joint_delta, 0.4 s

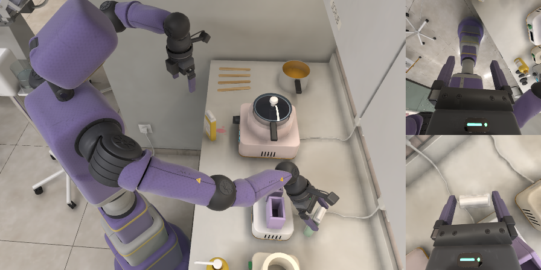R joints 51 47 -57 44 22 -62 -92, 414 -494 112, 19 -68 -71, -96 -27 0, 68. L joints 109 16 -86 93 107 -98 78, 328 -7 354, 0 0 -100, 0 -100 0, 68. Torso joints 521. Camera -29 -554 946, 37 48 -80, 76 -64 -4

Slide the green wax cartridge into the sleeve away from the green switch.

R506484499468498511497500 L500499500500500500500500
